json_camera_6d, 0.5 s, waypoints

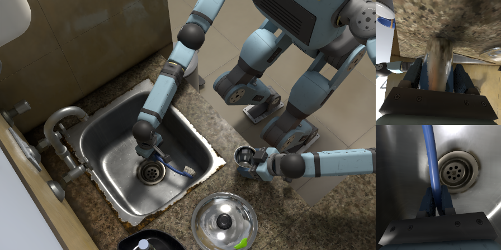R -130 114 1568, 13 53 84, -57 73 -38, 15. L 194 123 1335, -66 2 75, -48 76 -44, 63. Camera 2151, -5 -49 -87
{"right": {"position": [-0.130, 0.114, 1.568], "rotation": [0.814, 0.424, -0.397, -0.565, 0.734, -0.376], "gripper": 0.015}, "left": {"position": [0.194, 0.123, 1.335], "rotation": [0.579, 0.654, 0.487, -0.483, 0.756, -0.441], "gripper": 0.063}}

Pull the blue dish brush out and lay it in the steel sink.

{"right": {"position": [-0.142, 0.119, 1.610], "rotation": [0.815, 0.423, -0.396, -0.564, 0.734, -0.377], "gripper": 0.000}, "left": {"position": [0.194, 0.124, 1.337], "rotation": [0.581, 0.653, 0.485, -0.486, 0.757, -0.437], "gripper": 0.054}}
